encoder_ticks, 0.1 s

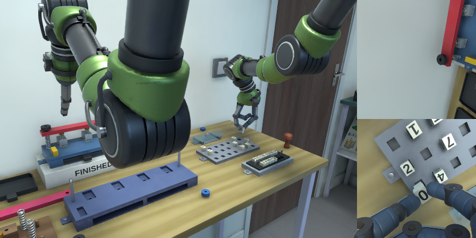R joints 19 27 55 -34 -89 -80, 565 -437 73, 2 9 -100, 45 89 9, 0, tips 0 -4 143, 12 19 147, -12 -22 98. L joints 0 9 113 0 -105 0, 636 221 303, 83 0 -55, -55 0 -83, 126, tips 0 75 145, 12 -74 147, -12 -74 147. Torso joints 842. Base. Camera -135 384 471, 77 -55 -34, -58 -82 2
2263,2356,2675,1661,1036,1139,0,0,-4,143,12,19,147,-12,-22,98,2048,2146,3333,2046,856,2047,126,0,75,145,12,-74,147,-12,-74,147,842,0,0,2048

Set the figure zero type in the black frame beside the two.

2310,2232,2879,1728,1010,1068,0,0,0,141,12,10,144,-12,-22,98,2048,2145,3334,2046,855,2047,126,0,75,145,12,-74,147,-12,-74,147,842,0,0,2048
